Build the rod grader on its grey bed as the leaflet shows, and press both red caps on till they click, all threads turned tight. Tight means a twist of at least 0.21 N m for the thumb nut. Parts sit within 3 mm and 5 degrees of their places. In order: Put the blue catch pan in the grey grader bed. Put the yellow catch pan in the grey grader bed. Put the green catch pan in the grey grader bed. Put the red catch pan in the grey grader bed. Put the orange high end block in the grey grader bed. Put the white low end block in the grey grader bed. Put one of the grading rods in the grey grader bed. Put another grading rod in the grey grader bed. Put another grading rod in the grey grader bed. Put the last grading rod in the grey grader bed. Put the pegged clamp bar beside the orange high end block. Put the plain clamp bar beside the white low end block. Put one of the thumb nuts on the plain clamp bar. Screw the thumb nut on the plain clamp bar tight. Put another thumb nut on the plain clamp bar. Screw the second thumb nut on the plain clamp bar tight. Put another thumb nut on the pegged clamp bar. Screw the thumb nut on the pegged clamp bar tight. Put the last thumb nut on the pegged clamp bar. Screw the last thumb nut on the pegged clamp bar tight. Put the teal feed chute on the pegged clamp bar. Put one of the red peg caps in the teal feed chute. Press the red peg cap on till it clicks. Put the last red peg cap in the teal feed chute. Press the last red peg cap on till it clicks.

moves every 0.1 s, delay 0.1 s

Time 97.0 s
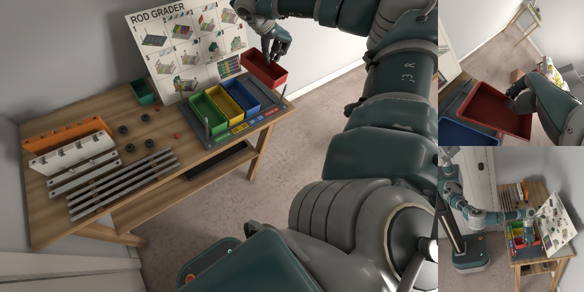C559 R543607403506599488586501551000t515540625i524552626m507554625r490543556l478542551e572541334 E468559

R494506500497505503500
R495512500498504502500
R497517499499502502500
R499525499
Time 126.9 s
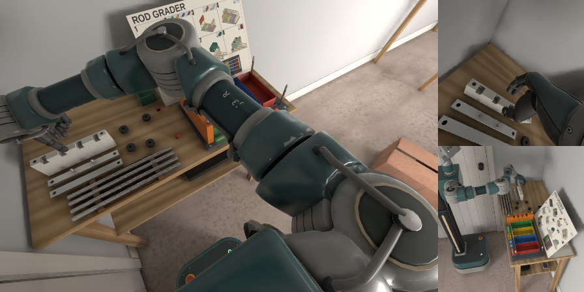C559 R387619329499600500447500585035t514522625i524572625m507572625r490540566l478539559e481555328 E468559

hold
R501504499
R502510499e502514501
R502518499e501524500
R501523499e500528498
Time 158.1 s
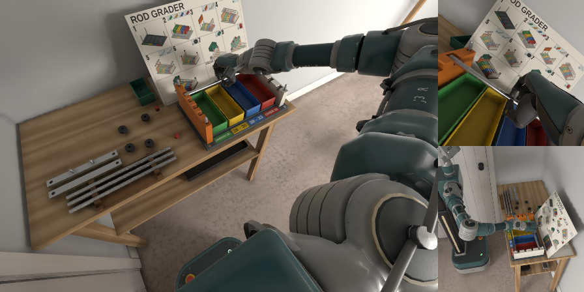C559 R501624398479597515441476577001t518535606i518557608m506545563r490543557l478542551e586551326 E468559

Rt499502499i500498499
Rt500501500i500499500
Rt500499500i500501500
Rt500498500
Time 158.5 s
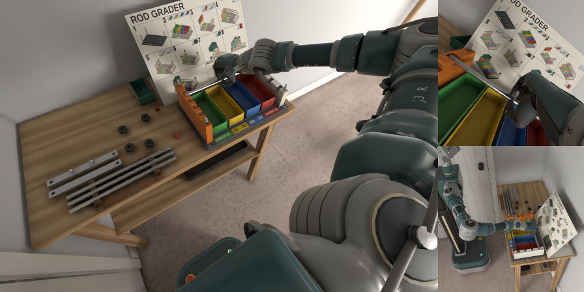C559 R501624398479597515441476577002t517535606i518557608m506545563r490543557l478542551e586551326 E468559

Rt500498500i500502500
Rt500497500i499503500
Rt500497500i499504500
Rt500498500i499504499m500499504r500499502l500500502
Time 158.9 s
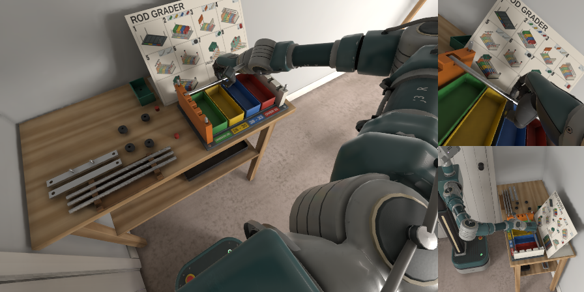C559 R501624398479597515441476577005t517532606i518559608m506545563r490543557l478542551e586551326 E468559

Ri500503500m500500506r500498506l500499503
Rm500500506r500499504l501497504
Rm500500506r500497504l501498505
Rt500500501m500499505r500498503l500500503
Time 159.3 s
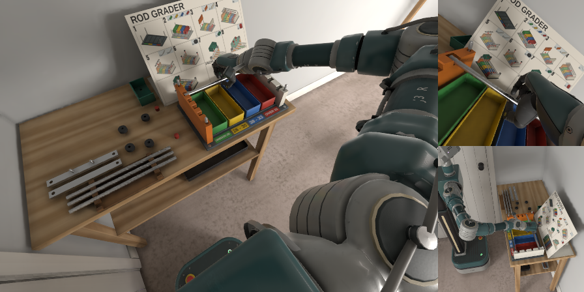C559 R501624398479597515441476577009t517530606i518564608m506545569r490541561l479539555e586551326 E468559

Rr500499503l500500503
Rr500500502
Rr500500502l500500502
R500499498r500500502
R500494498m500500501
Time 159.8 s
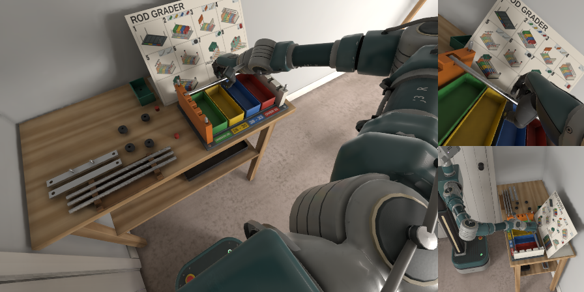C559 R501624398479597515441476577009t517530607i518564608m506544574r490540565l478539559e586551326 E468559

R499488497l501500501
R496482494500501499500
R491480488501502499500
R481480476501502499500
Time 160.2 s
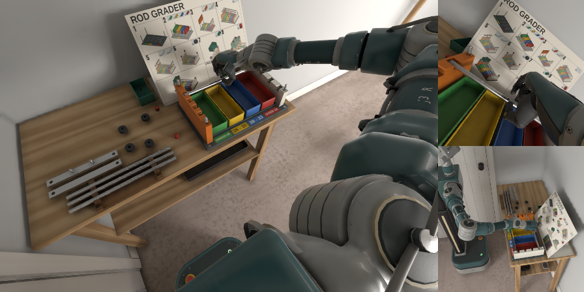C559 R500620397480597515442476578009t517530607i518564608m506544574r490540566l479539560e587551325 E468559

R472484464
R467489458500501499500
R465494457
R464498456501501499500
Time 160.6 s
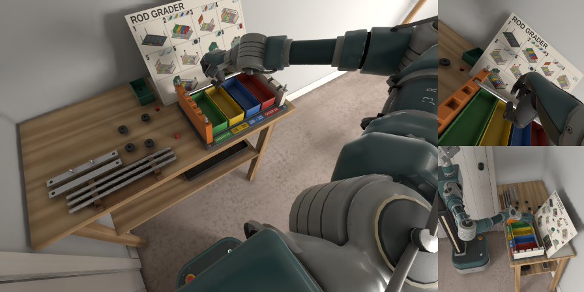C559 R490613384481597516443476579009t517530607i518564608m506544574r490540566l479539560e587550325 E468559

R465501456501502499500
R465505456500502499500
R465509457500502498500
R466512457e459501522
